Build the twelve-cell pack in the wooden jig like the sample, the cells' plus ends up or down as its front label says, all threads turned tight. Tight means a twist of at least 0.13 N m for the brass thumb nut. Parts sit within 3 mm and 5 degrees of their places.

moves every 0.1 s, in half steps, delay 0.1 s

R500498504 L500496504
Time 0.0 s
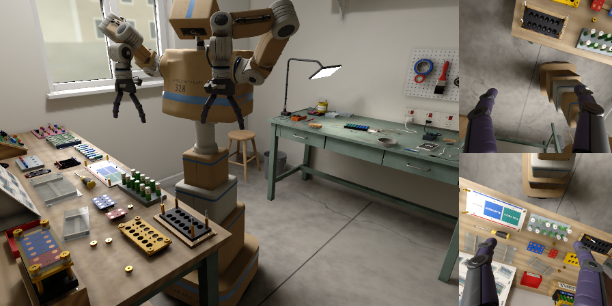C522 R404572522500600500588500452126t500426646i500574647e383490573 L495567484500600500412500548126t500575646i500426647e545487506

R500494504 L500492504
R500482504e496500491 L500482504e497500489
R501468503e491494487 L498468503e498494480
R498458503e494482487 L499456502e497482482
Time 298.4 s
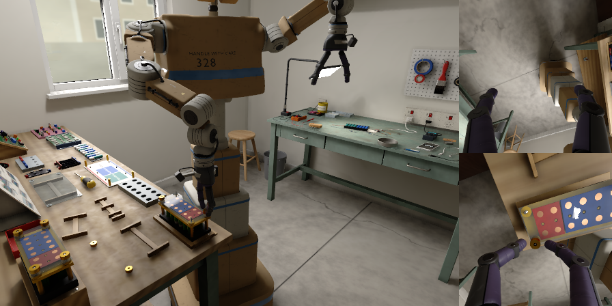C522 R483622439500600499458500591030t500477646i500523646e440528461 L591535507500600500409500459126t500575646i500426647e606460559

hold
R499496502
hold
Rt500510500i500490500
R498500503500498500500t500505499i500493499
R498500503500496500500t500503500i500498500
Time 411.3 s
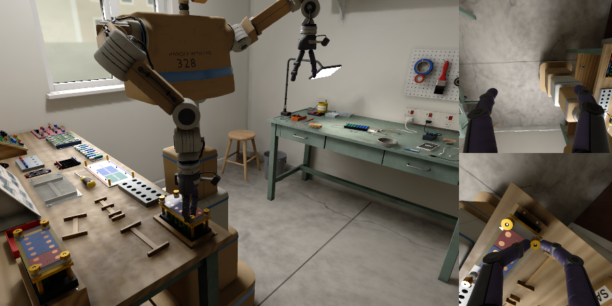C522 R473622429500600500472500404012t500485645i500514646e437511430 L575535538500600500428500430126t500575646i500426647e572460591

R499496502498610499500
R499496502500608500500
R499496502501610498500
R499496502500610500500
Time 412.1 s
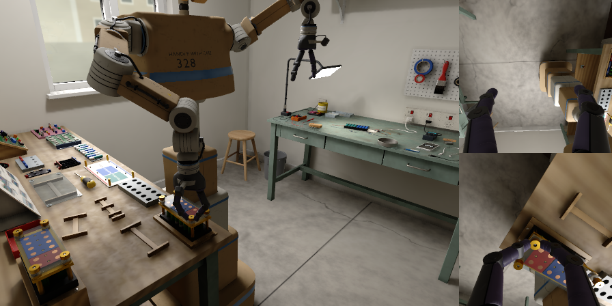C522 R473622429500600500406500534012t500485645i500514646e430520430 L574535538500600500428500430126t500575646i500426647e572460591

R499496502500612500500
R499498502500608500500
R499498502500612500500
R499496502500612500500
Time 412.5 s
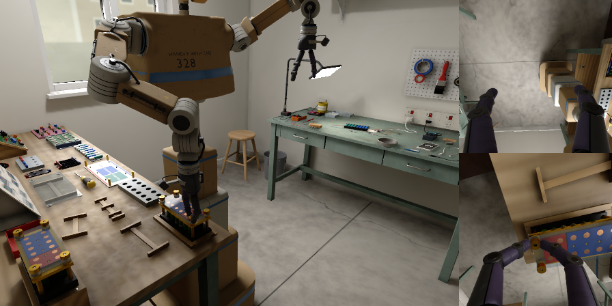C522 R474622429500600500461500592012t500485645i500514646e427525431 L574535538500600500428500430126t500575646i500426647e572460591

R497496501500612500500e500512504
R497498501500610500500
R497496501500610500500
R499496502500608500500
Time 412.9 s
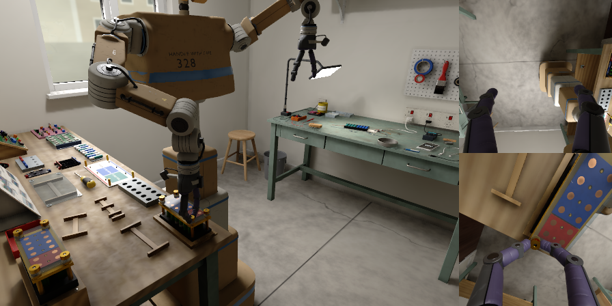C522 R474622429500600500542500591012t500485645i500514646e426528432 L574535538500600500428500430126t500575646i500426647e572460591

R498498503500612500500
R499496502500612500500
R497496501500608500500e503502502
R496498502500608500500e506492499
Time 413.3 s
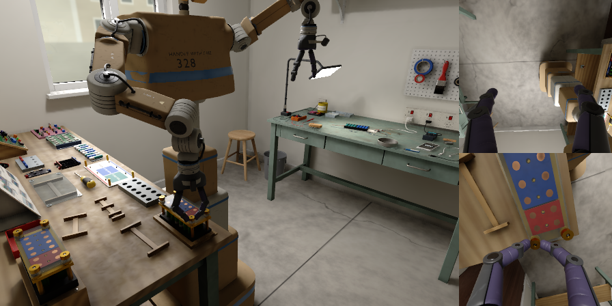C522 R474622429500600500595500530012t500485645i500513646e425532433 L574535538500600500428500430126t500575646i500426647e572460591

R498496503500610500500
R498496503500610500500e504500500
R498498503500604500500
R498496503500580500500e503500502
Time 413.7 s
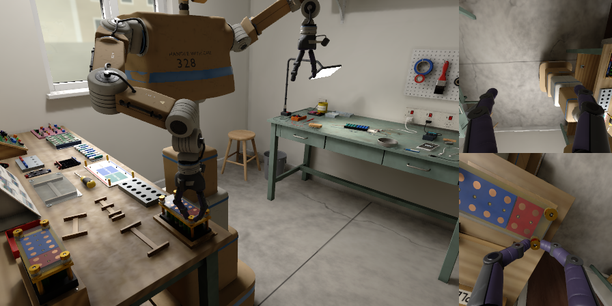C522 R474622429500600500588500452012t500485645i500513646e425532433 L574535538500600500428500430126t500575646i500426647e572460591

R498496503501550498500
R498498503501524498500
hold
R498496503
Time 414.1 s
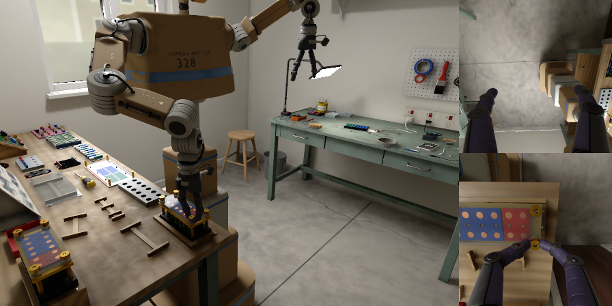C522 R474623429500600500567500425012t500485645i500514646e425532433 L574535538500600500428500430126t500575646i500426647e572460591

hold
Rt500505499i500491497
Rt500502499i500497499
R498496503500500500500t500499500i500501500
R498496503500502500500t500497500i500503500
R499496502t500495500i500504500
R497492501499492502500t500493500i500507500e507490497
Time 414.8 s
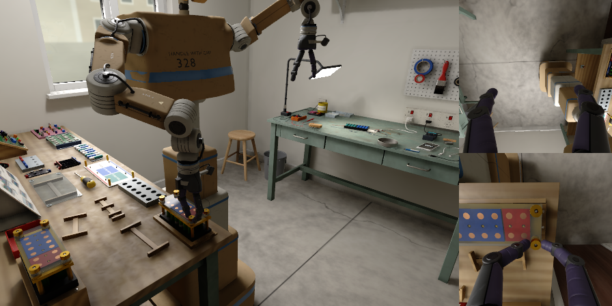C522 R473622429500600500566500425017t500483645i500517646e425532433 L574535538500600500428500430126t500575646i500426647e572460591

R497488501498476499500e506478490
R499490502500442500500e509472489
R499494502500408500500t500499501e514476492
R499496502500394500500
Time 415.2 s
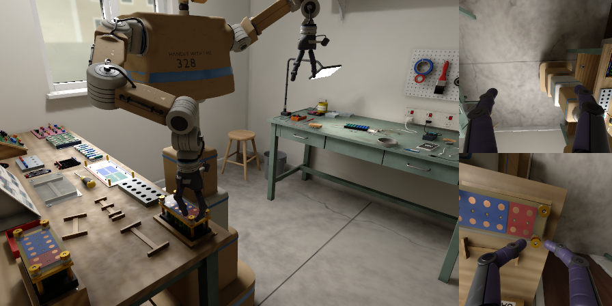C522 R473621429500600500586500449029t500477645i500522646e425529432 L574535538500600500428500430126t500575646i500426647e572460591

R497496501500394500500
R499496502500392500500
R498498503500392500500
R499498502500390500500
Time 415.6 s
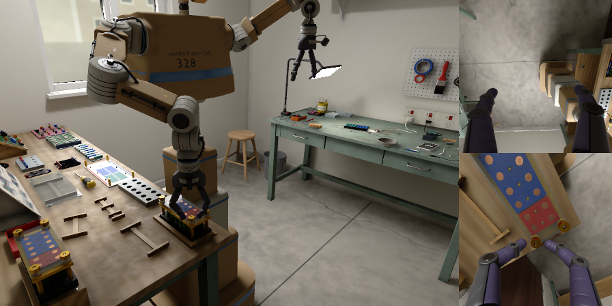C522 R473621429500600500597500525029t500477646i500523646e427525431 L574535538500600500428500430126t500575646i500426647e572460591

R497498501500388500500
R499496502498390499500
R499496502498390499500
R496496502500392500500
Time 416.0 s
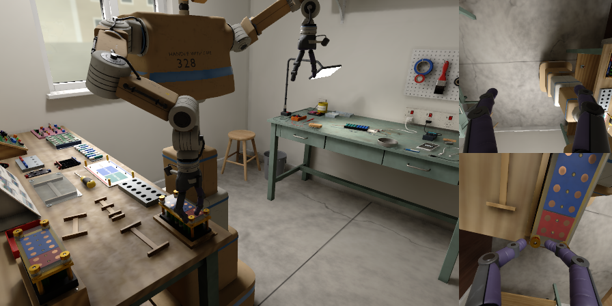C522 R473621429500600500547500588029t500477646i500523646e428522430 L574535538500600500428500430126t500575646i500426647e572460591

R497496501500394500500
R499498502500392500500e519478500
R499498502500390500500
R499496502498394499500
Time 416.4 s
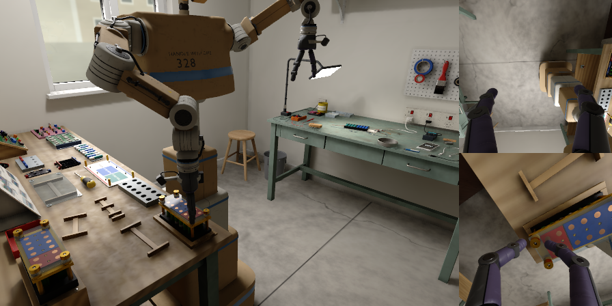C522 R473621429500600500468500595029t500477646i500523646e430518429 L574535538500600500428500430126t500575646i500426647e572460591

R497496501498394499500
R496498502500392500500
R499498502500390500500e512492503
R499496502498394499500e506500501
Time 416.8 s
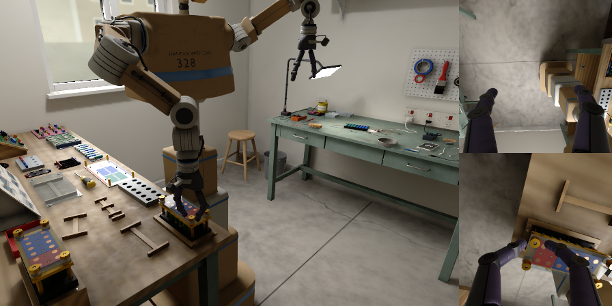C522 R473621429500600500410500543029t500477646i500523646e433514429 L574535538500600500428500430126t500575646i500426647e572460591

R497496501498390499500e504502500
R497496501500392500500e502504501
R499498502500392500500
R499498502500390500500e508502503
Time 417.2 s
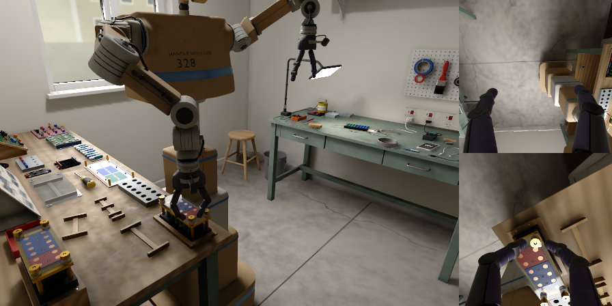C522 R473621429500600500406500465029t500477646i500523646e433513429 L574535538500600500428500430126t500575646i500426647e572460591

R499498502498392499500
R496500502498394499500
R496500502500396500500
R499500502500422500500
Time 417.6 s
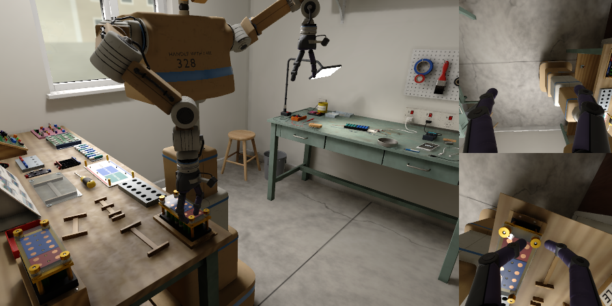C522 R473621429500600500461500408029t500477646i500523646e434512429 L574535538500600500428500430126t500575646i500426647e572460591

R499500502500450500500
R497498501500476500500
hold
hold
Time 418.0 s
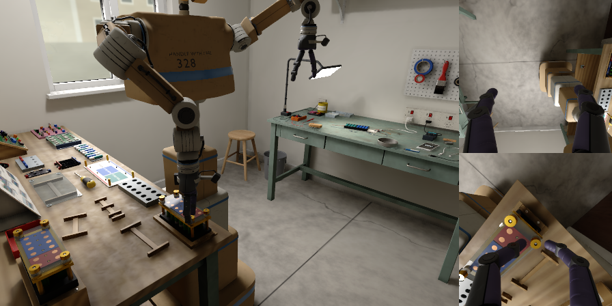C522 R473622429500600500493500400029t500477646i500523646e437510430 L575535538500600500428500430126t500575646i500426647e572460591

hold
R499500502500498500500t500505500i500496500
hold
R499500502500496500500t500506500i500496500
Rt500505500i500495500
